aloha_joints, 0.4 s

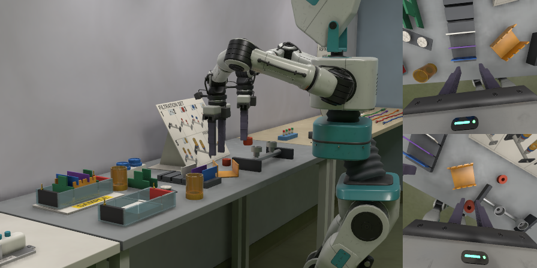R joints 111 31 -109 107 -75 78 -118, 423 -116 928, 0 -1 -100, 16 -99 1, 31. L joints 112 23 -117 94 110 -72 52, 470 99 906, 0 0 -100, -19 -98 0, 56. Torso joints 330. Base. Camera -103 2023 1281, 31 -94 -15, -95 -31 0
[1.947, 0.406, -2.039, 1.647, 1.913, -1.249, 0.908, 0.44, 1.934, 0.546, -1.906, 1.865, -1.311, 1.360, -2.060, 0.24, 0.330, 0.000, 0.000, 0.000]

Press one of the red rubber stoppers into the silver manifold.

[1.950, 0.409, -2.039, 1.651, 1.911, -1.247, 0.911, 0.44, 1.940, 0.615, -1.912, 1.903, -1.318, 1.362, -2.055, 0.17, 0.330, 0.000, 0.000, 0.000]
